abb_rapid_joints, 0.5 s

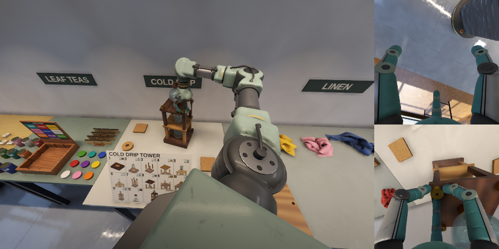R joints 97 81 -96 92 127 -111 68, 406 -553 335, 0 0 -100, 93 -37 -1, 27, tips 0 -21 147, 19 11 147, -19 11 146. L joints 110 26 68 127 34 108 80, 96 539 450, 0 0 -100, 0 -100 0, 142, tips 0 82 147, 71 -41 147, -71 -41 147. Torso joints 497. Base. Head -57 43. Camera 70 -70 777, 40 -61 -69, -84 -55 0
T_ROB_R: MoveAbsJ [97.2,81.3,-96.3,91.5,127.2,-110.7,67.8], vmax, fine, tool0;
T_ROB_R: g_MoveTo 27.2;
T_ROB_R: Set_thumb [0.0,-21.2,146.7];
T_ROB_R: Set_index [18.7,11.3,147.1];
T_ROB_R: Set_middle [-19.0,10.7,146.5];
T_ROB_L: MoveAbsJ [110.1,25.6,68.4,126.9,33.6,107.9,79.7], vmax, fine, tool0;
T_ROB_L: g_MoveTo 142.1;
T_ROB_L: Set_thumb [0.0,82.0,146.6];
T_ROB_L: Set_index [71.1,-41.1,146.5];
T_ROB_L: Set_middle [-71.1,-41.0,146.5];
Set_torso [496.6];
Set_base [0.0,0.0,0.0];
Set_head [-56.8,43.2];

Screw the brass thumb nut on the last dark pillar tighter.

T_ROB_R: MoveAbsJ [97.2,81.3,-96.3,91.5,127.2,-110.7,67.7], vmax, fine, tool0;
T_ROB_R: g_MoveTo 6.8;
T_ROB_R: Set_thumb [0.0,-8.8,142.6];
T_ROB_R: Set_index [3.4,2.0,140.1];
T_ROB_R: Set_middle [-5.2,3.3,140.9];
Set_base [0.1,0.0,0.0];
